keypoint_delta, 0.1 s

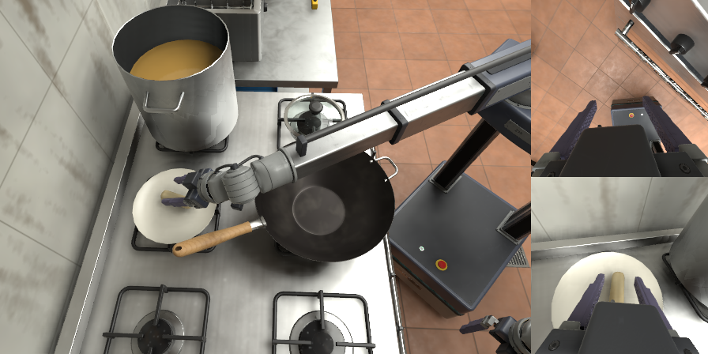R -232 723 385, -74 61 27, 34 0 94, 52. L 458 810 52, 0 100 0, -68 0 73, 80. Camera 826, -1 86 50, 100 1 0

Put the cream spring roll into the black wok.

R494509502514518494514518494 L500500500500500500500500500
